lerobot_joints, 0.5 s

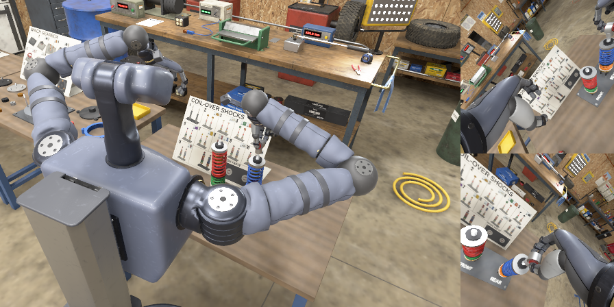R joints 98 51 -74 128 70 -99 78, 470 -179 1096, 1 -1 -100, 99 -11 1, 18, tips 15 29 124, 24 61 126, 6 62 125, -10 43 56, -22 42 51. L joints 115 52 -83 109 96 -77 31, 501 161 1181, 0 0 -100, -86 50 0, 46, tips 15 -16 124, 24 -77 125, 6 -77 125, -10 -40 66, -22 -39 59. Torso joints 670. Base. Camera -372 -400 1687, 75 29 -60, 39 -92 5
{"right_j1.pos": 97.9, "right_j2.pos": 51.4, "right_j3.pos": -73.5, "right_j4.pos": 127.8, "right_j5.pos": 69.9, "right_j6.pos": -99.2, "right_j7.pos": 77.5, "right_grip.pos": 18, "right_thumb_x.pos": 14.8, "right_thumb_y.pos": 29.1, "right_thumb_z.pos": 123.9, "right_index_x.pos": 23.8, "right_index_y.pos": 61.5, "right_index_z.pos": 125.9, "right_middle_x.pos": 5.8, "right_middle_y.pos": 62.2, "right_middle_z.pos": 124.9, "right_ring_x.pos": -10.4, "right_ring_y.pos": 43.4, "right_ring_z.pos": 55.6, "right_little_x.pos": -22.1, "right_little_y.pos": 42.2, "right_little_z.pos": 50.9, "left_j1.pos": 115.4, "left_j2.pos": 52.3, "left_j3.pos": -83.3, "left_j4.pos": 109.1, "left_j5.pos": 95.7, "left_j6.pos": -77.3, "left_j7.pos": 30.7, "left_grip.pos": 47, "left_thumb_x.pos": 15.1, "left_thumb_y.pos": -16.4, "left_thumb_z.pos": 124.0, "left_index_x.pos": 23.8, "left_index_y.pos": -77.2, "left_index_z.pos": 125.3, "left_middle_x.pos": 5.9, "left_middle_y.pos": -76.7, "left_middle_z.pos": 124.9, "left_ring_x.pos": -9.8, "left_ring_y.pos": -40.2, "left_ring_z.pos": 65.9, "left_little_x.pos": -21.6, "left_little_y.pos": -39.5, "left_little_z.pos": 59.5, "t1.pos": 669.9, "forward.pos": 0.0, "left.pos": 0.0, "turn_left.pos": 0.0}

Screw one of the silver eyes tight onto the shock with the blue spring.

{"right_j1.pos": 95.9, "right_j2.pos": 52.1, "right_j3.pos": -74.8, "right_j4.pos": 129.8, "right_j5.pos": 66.2, "right_j6.pos": -97.7, "right_j7.pos": 78.3, "right_grip.pos": 3, "right_thumb_x.pos": 15.9, "right_thumb_y.pos": 42.8, "right_thumb_z.pos": 119.6, "right_index_x.pos": 22.8, "right_index_y.pos": 53.2, "right_index_z.pos": 123.0, "right_middle_x.pos": 6.4, "right_middle_y.pos": 57.3, "right_middle_z.pos": 122.4, "right_ring_x.pos": -10.2, "right_ring_y.pos": 42.8, "right_ring_z.pos": 55.5, "right_little_x.pos": -21.5, "right_little_y.pos": 41.7, "right_little_z.pos": 50.9, "left_j1.pos": 115.4, "left_j2.pos": 52.3, "left_j3.pos": -83.3, "left_j4.pos": 109.1, "left_j5.pos": 95.7, "left_j6.pos": -77.3, "left_j7.pos": 30.7, "left_grip.pos": 47, "left_thumb_x.pos": 14.8, "left_thumb_y.pos": -16.2, "left_thumb_z.pos": 124.1, "left_index_x.pos": 23.7, "left_index_y.pos": -77.0, "left_index_z.pos": 125.2, "left_middle_x.pos": 5.9, "left_middle_y.pos": -76.7, "left_middle_z.pos": 124.9, "left_ring_x.pos": -9.8, "left_ring_y.pos": -40.2, "left_ring_z.pos": 65.9, "left_little_x.pos": -21.5, "left_little_y.pos": -39.6, "left_little_z.pos": 59.3, "t1.pos": 669.9, "forward.pos": 0.0, "left.pos": 0.0, "turn_left.pos": 0.0}
